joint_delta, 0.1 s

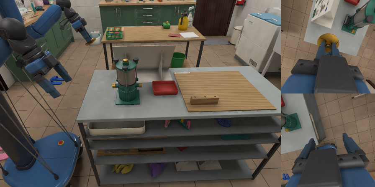R joints 7 -6 133 0 -102 0, 448 -261 327, 43 -5 -90, -11 -99 0, 94. L joints 7 -5 133 0 -102 0, 451 260 327, 43 5 -90, 12 -99 0, 23. Torso joints 845. Base. Camera 716 -809 682, 4 80 -59, 100 -6 -1

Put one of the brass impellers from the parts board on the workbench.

R496498503497499503500 L505499502503500497477 B505487513
